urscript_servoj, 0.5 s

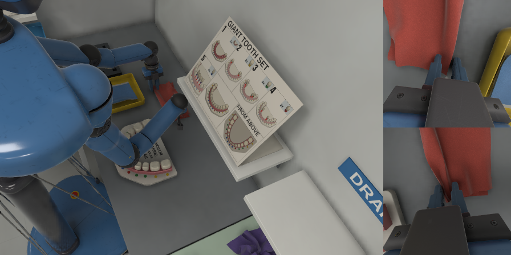R joints -1 12 88 17 -84 -61, 564 -141 20, 25 29 -92, 88 -47 9, 19. L joints -12 48 30 12 -80 -108, 643 48 17, -8 -19 -98, -88 47 -2, 23. Torso joints 674. Base. Camera -205 -684 1252, 51 28 -81, 61 -79 10
servoj([-0.0236, 0.2015, 1.5345, 0.2885, -1.4649, -1.0651]) # right
rq_move(204) # right
servoj([-0.2115, 0.8318, 0.5167, 0.2097, -1.3924, -1.8935]) # left
rq_move(192) # left
set_torso([0.674])
set_base([0.000, 0.000, 0.0000])

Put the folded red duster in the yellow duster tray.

servoj([-0.0198, 0.2092, 1.5223, 0.2998, -1.4792, -1.0628]) # right
rq_move(212) # right
servoj([-0.2133, 0.8525, 0.4716, 0.2116, -1.3672, -1.8977]) # left
rq_move(191) # left
